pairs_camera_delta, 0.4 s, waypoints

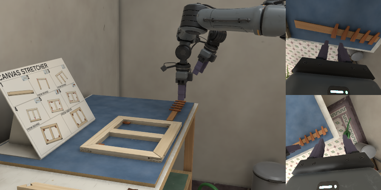R 285 -124 1666, -37 82 44, 52 -20 83, 60. L 180 8 1500, -1 97 24, 27 -23 93, 32. Base. Camera 460, 1 -97 -24

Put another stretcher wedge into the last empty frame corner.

R: position x=+0 y=+0 z=+0 | L: position x=-1 y=+19 z=+4 rotation rx=+0.1 ry=+0.2 rz=+0.0 | base forward=+0 left=+0 turn_left=+0.0
